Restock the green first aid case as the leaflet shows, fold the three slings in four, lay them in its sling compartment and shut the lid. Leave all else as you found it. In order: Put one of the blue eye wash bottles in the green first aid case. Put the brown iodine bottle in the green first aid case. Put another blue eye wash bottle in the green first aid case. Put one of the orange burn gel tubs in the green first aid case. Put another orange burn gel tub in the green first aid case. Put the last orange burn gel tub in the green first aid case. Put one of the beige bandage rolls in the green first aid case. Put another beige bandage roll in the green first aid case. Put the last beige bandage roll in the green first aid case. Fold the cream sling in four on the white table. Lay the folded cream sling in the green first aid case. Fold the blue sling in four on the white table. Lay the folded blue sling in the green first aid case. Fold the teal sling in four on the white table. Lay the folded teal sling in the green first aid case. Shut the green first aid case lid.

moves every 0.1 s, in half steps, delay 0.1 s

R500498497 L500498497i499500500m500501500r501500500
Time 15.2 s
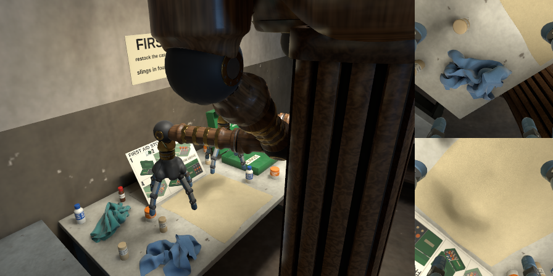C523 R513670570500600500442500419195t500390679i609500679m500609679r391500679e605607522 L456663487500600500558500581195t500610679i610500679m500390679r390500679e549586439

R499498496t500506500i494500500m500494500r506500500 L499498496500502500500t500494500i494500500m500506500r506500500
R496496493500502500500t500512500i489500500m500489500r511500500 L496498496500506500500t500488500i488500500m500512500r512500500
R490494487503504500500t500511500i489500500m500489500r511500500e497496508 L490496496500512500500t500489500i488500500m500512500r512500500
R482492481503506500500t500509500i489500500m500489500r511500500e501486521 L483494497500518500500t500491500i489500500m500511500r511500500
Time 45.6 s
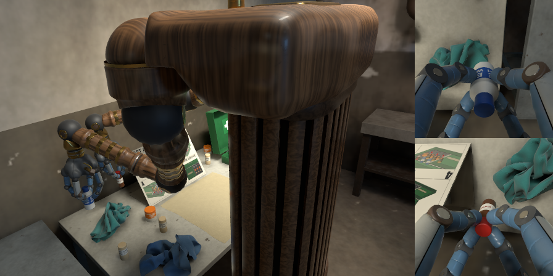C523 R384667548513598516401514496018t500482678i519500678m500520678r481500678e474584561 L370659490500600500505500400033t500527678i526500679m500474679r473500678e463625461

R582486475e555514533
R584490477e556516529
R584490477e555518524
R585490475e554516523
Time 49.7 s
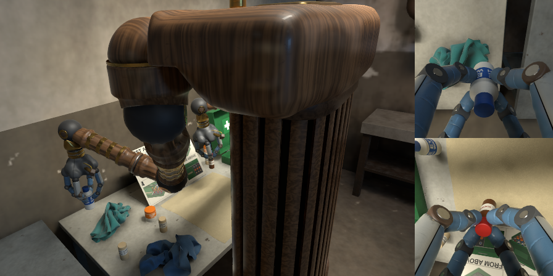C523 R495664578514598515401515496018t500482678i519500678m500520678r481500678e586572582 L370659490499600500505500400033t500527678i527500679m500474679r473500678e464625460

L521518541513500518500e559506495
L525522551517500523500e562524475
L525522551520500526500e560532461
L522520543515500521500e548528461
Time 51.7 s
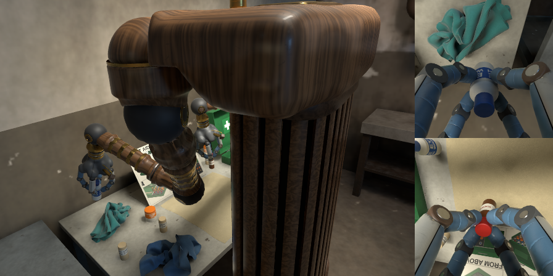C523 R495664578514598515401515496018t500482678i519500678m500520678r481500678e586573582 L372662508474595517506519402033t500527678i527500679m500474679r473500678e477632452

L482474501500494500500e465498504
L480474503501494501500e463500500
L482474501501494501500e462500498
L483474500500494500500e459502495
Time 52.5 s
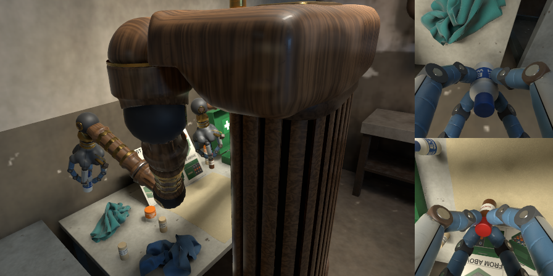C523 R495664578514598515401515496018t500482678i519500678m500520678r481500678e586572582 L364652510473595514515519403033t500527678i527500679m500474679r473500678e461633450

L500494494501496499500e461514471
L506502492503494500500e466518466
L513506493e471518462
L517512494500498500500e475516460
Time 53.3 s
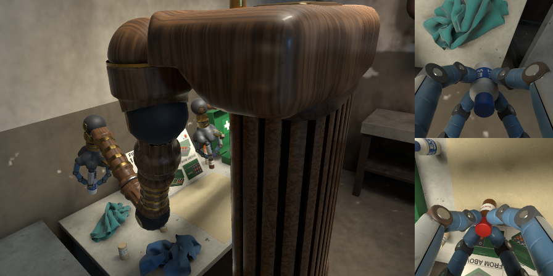C523 R495664578514598515401515496018t500482678i519500678m500520678r481500678e586573582 L370655510472595513519519404033t500527678i527500679m500474679r473500678e449641434

L537516509501508499500e489508474
L538514510501508499500e490508476
L538514510500508500500e492508480
L537512509500510500500e493506482
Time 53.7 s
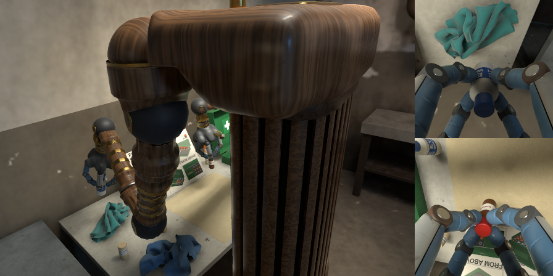C523 R495664578514598515401515496018t500482678i519500678m500520678r481500678e586572582 L377659512473595514515519403033t500527678i527500679m500474679r473500678e447644427

L537514506501510499500e494506480
L535512504501508499500e496506482
L533512502501506499500e496504484
L531512500501506499500e496504484
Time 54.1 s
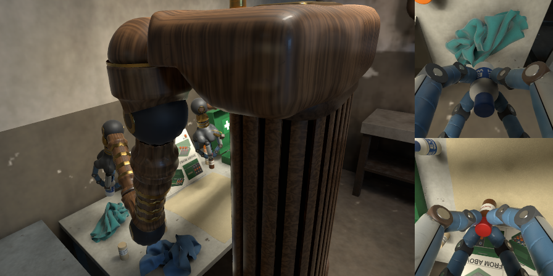C523 R495664578514598515401515496018t500482678i519500678m500520678r481500678e586572582 L386662515474595516508519402033t500527678i527500679m500474679r473500678e447645422

L527512499500506500500e497504486
L524510499500506500500e499504490
L521508499501504499500e499502493
L517506497501504499500e497502494
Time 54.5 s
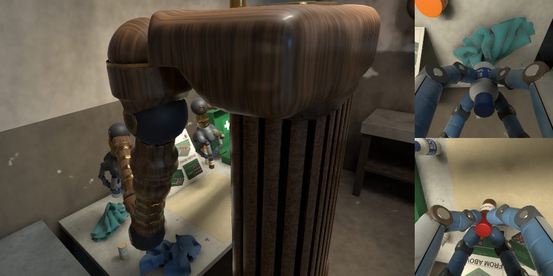C523 R495664578514598515401515496018t500482678i519500678m500520678r481500678e586572582 L392665515474595517504519402033t500527678i527500679m500474679r473500678e447647418

L513504496e499500496
L509502494e499500499
L506500497e496498501
hold
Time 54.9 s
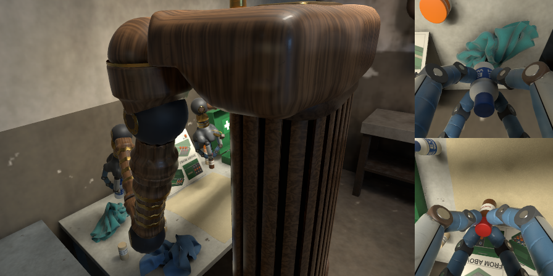C523 R495664578514598515401515496018t500482678i519500678m500520678r481500678e586572582 L394666515475595518503519402033t500527678i527500679m500474679r473500678e447647416

hold
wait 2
L503496500
L506492506500502500500
L508488511
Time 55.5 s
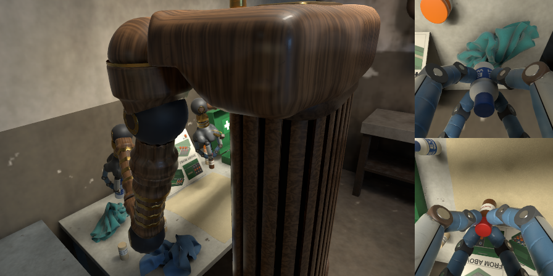C523 R495664578514598515401515496018t500482678i519500678m500520678r481500678e586572582 L395666515475595518503519402033t500527678i527500679m500474679r473500678e447647416

L513486516499502499500
L517484523499502499500e477486522
L518480527499502499500e472484525
L521476530499502499500e472480531
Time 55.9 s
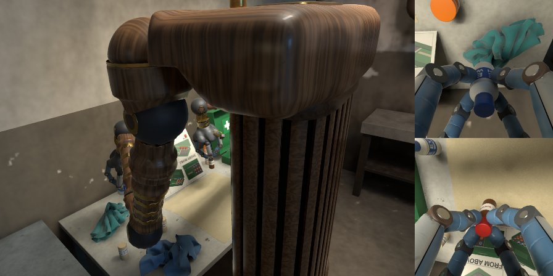C523 R495664578514598515401515496018t500482678i519500678m500520678r481500678e586572582 L397664520476595518501519402033t500527678i527500679m500474679r473500678e444645420

L528472534499504496500e470478535
L532470536499504496500e467474538
L535468538499504496500e466472539
L538466538499506496500e464466541
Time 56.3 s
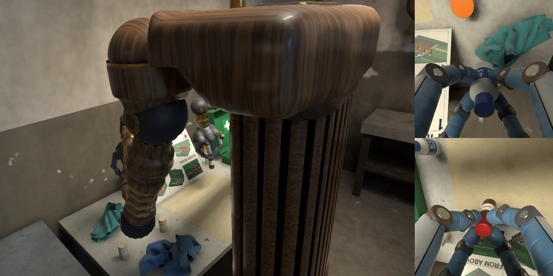C523 R495664578514598515401515496018t500482678i519500678m500520678r481500678e586573582 L403659528478596517499517401033t500527678i526500679m500474679r473500678e438641427

L541468538499506496500e460464539
L537472531499504496500e453462532
L530478521e449464522
L528480517499504496500e445460518
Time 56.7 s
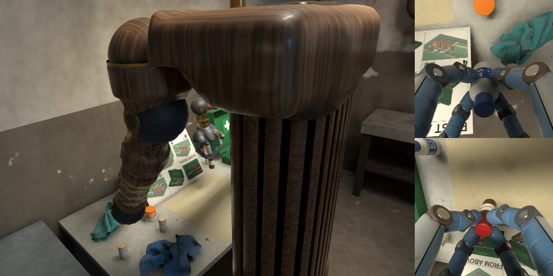C523 R495664578514598515401515496018t500482678i519500678m500520678r481500678e586572582 L412652537481597515496515401033t500527678i526500679m500474679r473500678e429634434

L534482517e445454524
L541478521497504494500e449450531
L552476524496506493500e459446541
L578476527494506491500e474444551
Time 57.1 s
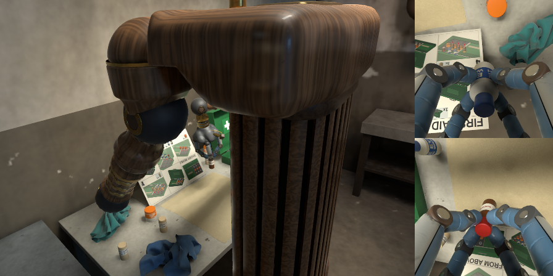C523 R495664578514598515401515496018t500482678i519500678m500520678r481500678e586572582 L419648542483598514494513401033t500527678i526500679m500474679r473500678e418625439

L614486516492506489500e493450555
L610502495492504489500e488460537
L575518476493502490500e473470510
L544528465494498489500e465476493
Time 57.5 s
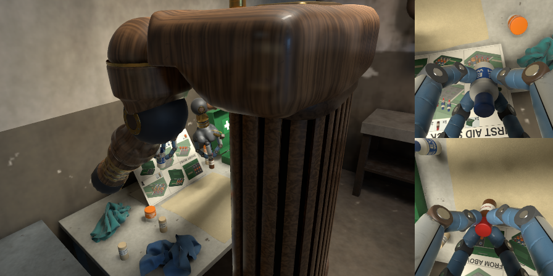C523 R495664578514598515401515496018t500482678i519500678m500520678r481500678e586572582 L440647546489599509491508401033t500527678i526500679m500474679r473500678e414614448

L527532456496496490500e462480484
L519534453496496493500e461482480
L514536452494494491500e463484477
L509534452496492493500e465486473
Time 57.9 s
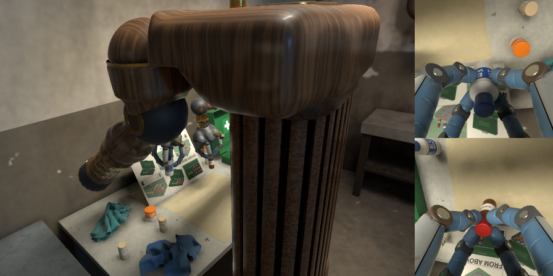C523 R495664578514598515401515496018t500482678i519500678m500520678r481500678e586573582 L447653539493600505494505400033t500527678i526500679m500474679r473500678e405610445

L503532452496492493500t501486493i478500488m501520490r519501490e466488471
L499528453496494493500e469490472
L493524459497494494500e473490476
L495520466499494496500e478490480
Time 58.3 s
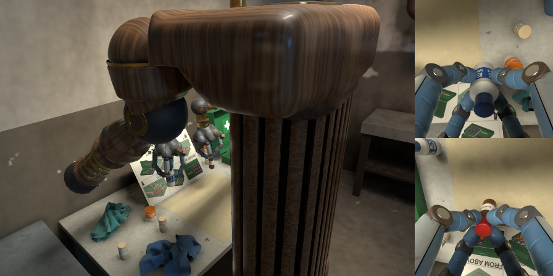C523 R495664578514598515401515496018t500482678i519500678m500520678r481500678e586572582 L449662527498600502500502400033t500527678i526500679m500474679r473500678e398608438

L496516470497496497500e482492484
L496510476499496499500e486494489
L496506482e492496491
L499502487499498499500e496496496
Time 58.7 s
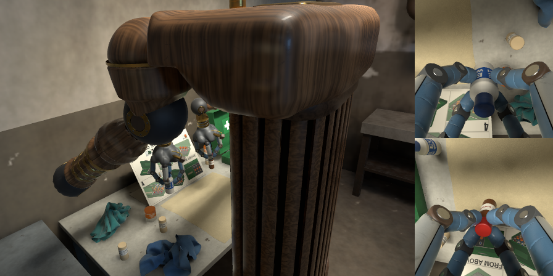C523 R495664578514598515401515496018t500482678i519500678m500520678r481500678e586573582 L448666521499600501504501400033t500527678i526500679m500474679r473500678e393606433

L501500493
hold
hold
hold
B500499500
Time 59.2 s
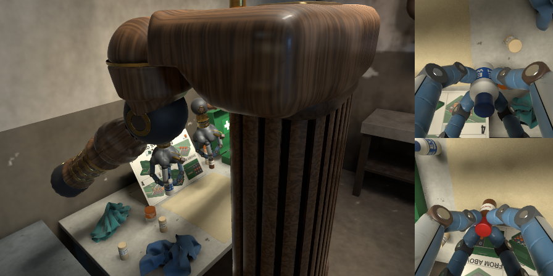C523 R495664578514598515401515496018t500482678i519500678m500520678r481500678e586572582 L448667520500600500505500400033t500527678i526500679m500474679r473500678e393606432

B500496500
B499492500
B499488500
B499484500
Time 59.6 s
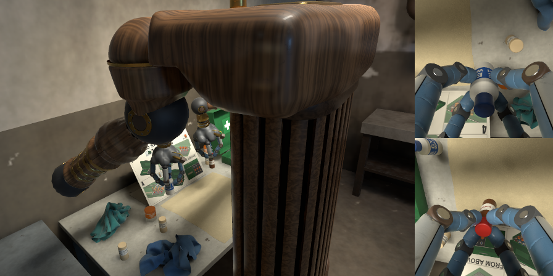C523 R496664579514598515401515496018t500482678i519500678m500520678r481500678e587572583 L448667521500600500505500400033t500527678i526500679m500474679r473500678e394606433

B499481500
B499478500
B499474500
B498471500
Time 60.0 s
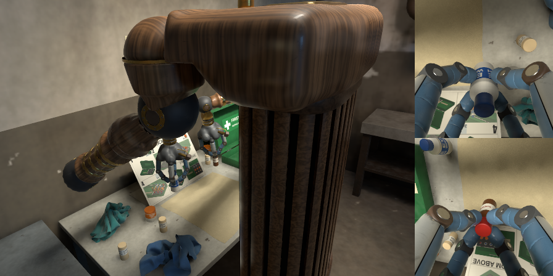C523 R502664586514598515401515496018t500482678i519500678m500520678r481500678e593572590 L454667528500600500505500400033t500527678i526500679m500474679r473500678e399606440

B498468500
B498465500
B497462500
B497459499
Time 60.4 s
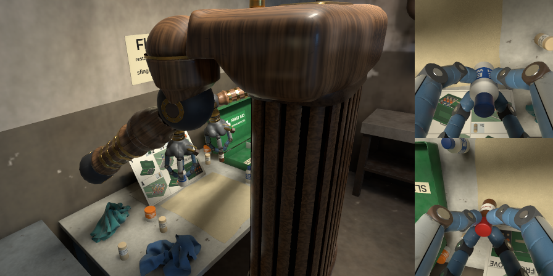C523 R511664597514598515401515496018t500482678i519500678m500520678r481500678e601572601 L463666539500600500505500400033t500527678i526500679m500474679r473500678e408606451

B497456499
B498454500
B497452500
B497450500
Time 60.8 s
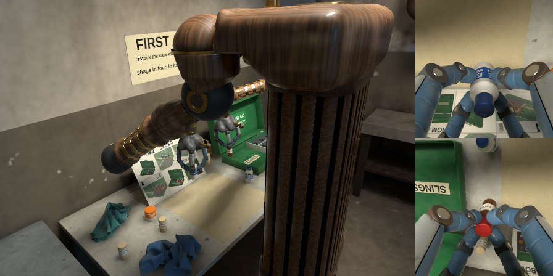C523 R523664612514598515401515496018t500482678i519500678m500520678r481500678e614572615 L475666554500600500505500400033t500527678i526500679m500474679r473500678e420606466

B497448500
B497446500
B497445500
B497444500
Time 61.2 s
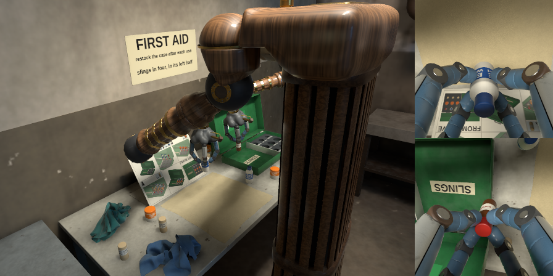C523 R536664627514598515401515496018t500482678i519500678m500520678r481500678e629572633 L488667569500600500505500400033t500527678i526500679m500474679r473500678e435606484

B496442499
B496442499
B497442500
B497441500
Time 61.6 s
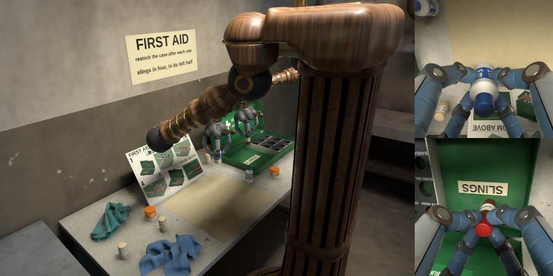C523 R554664650514598515401515496018t500482678i519500678m500520678r481500678e645572653 L506667592500600500505500400033t500527678i526500679m500474679r473500678e451606504

B496441500
B496442500
B496443500
B497443499
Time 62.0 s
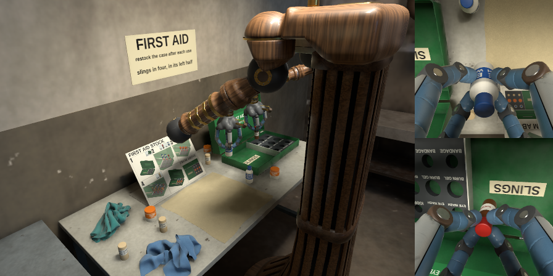C523 R571664670514598515401515496018t500482678i519500678m500520678r481500678e662572674 L523667612500600500505500400033t500527678i526500679m500474679r473500678e468606524

B497444499
B497445500
B496446500
B497448500
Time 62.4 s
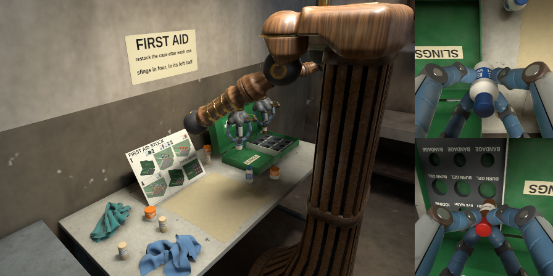C523 R585664687514598515401515497018t500482678i519500678m500520678r481500678e678572693 L537667629500600500504500400033t500527678i526500679m500474679r473500678e484606544

B497450500
Lt501486493i478501488r519500490 B497452500
B497455500
B498457500
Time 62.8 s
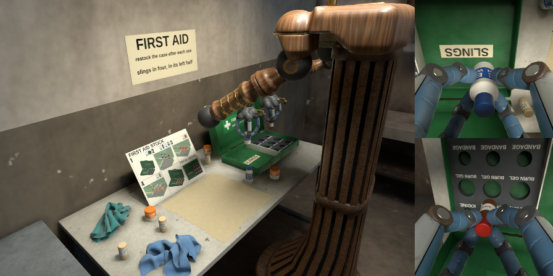C523 R600664705514598515401515497018t500482678i519500678m500520678r481500678e692572710 L552667647500600500504500400033t500527678i526500679m500474679r473500678e498606561

B498459500
B498462500
B498465499
B498468499
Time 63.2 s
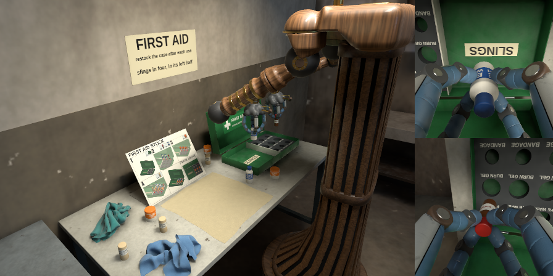C523 R613664721514598515401515496018t500482678i519500678m500520678r481500678e704572725 L565667663500600500504500400033t500527678i526500679m500474679r473500678e510606575

B498472500
B498475500
B499478500
B499482500
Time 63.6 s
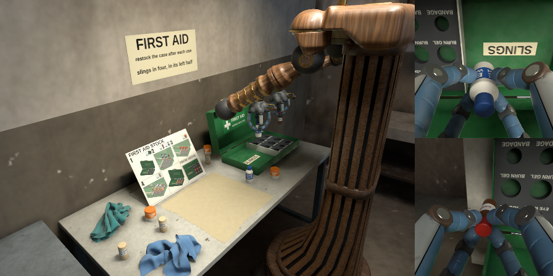C523 R622664731514598515401515497018t500482678i519500678m500520678r481500678e712572734 L574667674500600500504500400033t500527678i526500679m500474679r473500678e518606585

B499486500
B499489500
B500492500
hold
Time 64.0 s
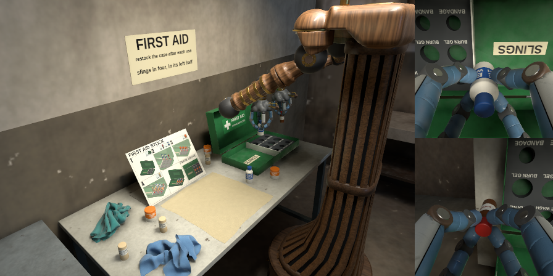C523 R626664736514598515401515497018t500482678i519500678m500520678r481500678e717572740 L578667679500600500504500400033t500527678i526500679m500474679r473500678e522606591

hold
hold
hold
hold
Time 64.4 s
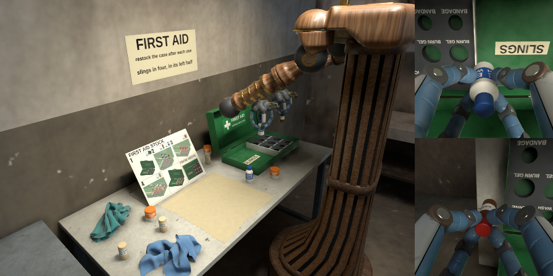C523 R626664737514598515401515497018t500482678i519500678m500520678r481500678e717572741 L578667679500600500504500400033t500527678i526500679m500474679r473500678e523606591

hold
L500502503
L499506510
L497510523
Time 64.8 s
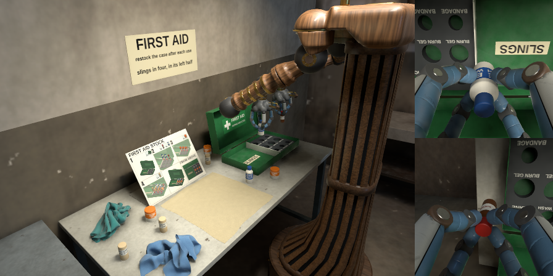C523 R627664737514598515401515497018t500482678i519500678m500520678r481500678e717572740 L578667680500600500504500400033t500527678i526500679m500474679r473500678e523606592

L496516535
L493522544
L494526551
L493526552
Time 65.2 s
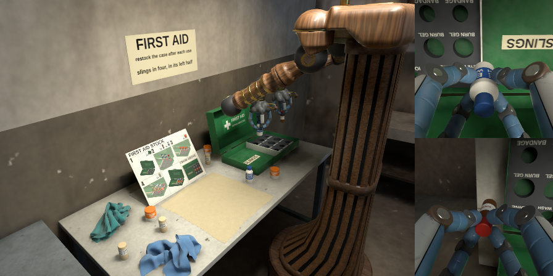C523 R626664737514598515401515497018t500482678i519500678m500520678r481500678e717572740 L577670686500600499504499400033t500527678i526500679m500474679r473500678e526605597

L494526551
L493528549503502500500
L493534547e524490536
L494540540
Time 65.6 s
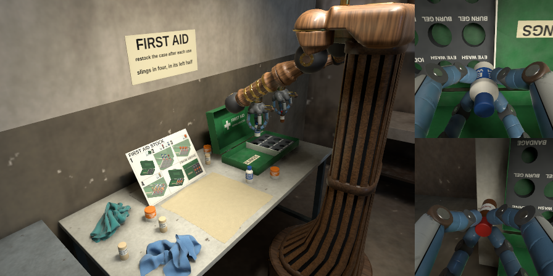C523 R626664737514598515401515497018t500482678i519500678m500520678r481500678e717572740 L576677699500600499504499400033t500527678i526500679m500474679r473500678e532604605

L496546530
L497548517
L499542507
L500530500
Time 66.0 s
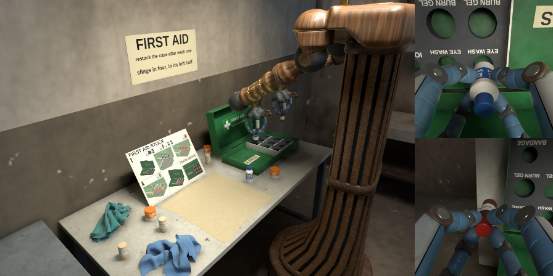C523 R626664737514598515401515497018t500482678i519500678m500520678r481500678e717572740 L574687707500600499503499400033t500527678i526500679m500474679r473500678e537605611

Rt500512493i484500491m500483491r515500492 L500516497
L499506496
hold
hold
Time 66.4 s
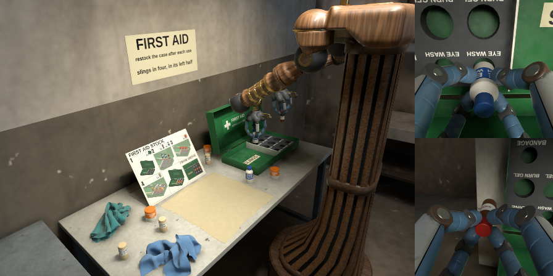C523 R626664737514598515401515497018t500482678i519500678m500520678r481500678e717572740 L574693708500600500503500400033t500527678i526500679m500474679r473500678e539607610

hold
L501500499
L503504497
L503508497
L501508496
